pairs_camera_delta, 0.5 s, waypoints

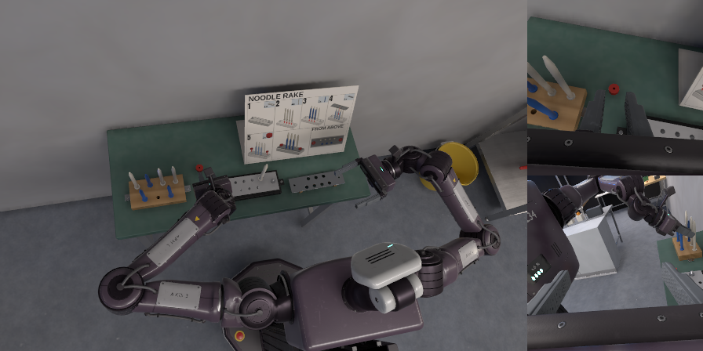R 250 37 1078, -91 41 -11, -41 -78 48, 110. L -190 -2 1205, -34 -45 83, 93 -25 25, 24. Base. Camera 1334, 16 -33 -93

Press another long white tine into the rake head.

R: position x=+0 y=+0 z=+0 | L: position x=-99 y=-3 z=+2 rotation rx=+0.5 ry=-1.0 rz=-2.5 | base forward=+0 left=+0 turn_left=+0.0
